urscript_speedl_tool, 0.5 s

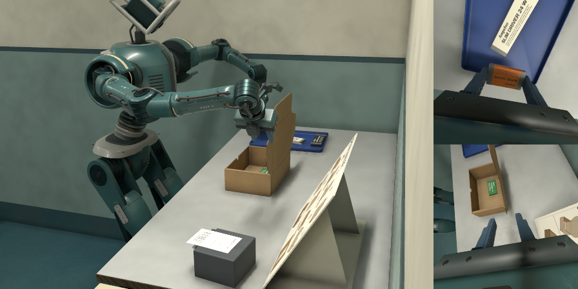R 120 464 1375, 25 77 59, 92 0 -38, 41. L 178 613 2036, 11 99 -3, -28 0 -96, 69. Base. Camera 699, -1 33 94, 100 3 0

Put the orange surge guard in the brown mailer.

speedl(in_tool([0.000, 0.000, 0.000, 0.00, 0.00, 0.00]), a=5) # right
rq_move(161) # right
speedl(in_tool([0.073, 0.211, -0.027, -0.02, 0.00, 0.06]), a=5) # left
rq_move(119) # left
set_base([0.000, 0.000, 0.000])
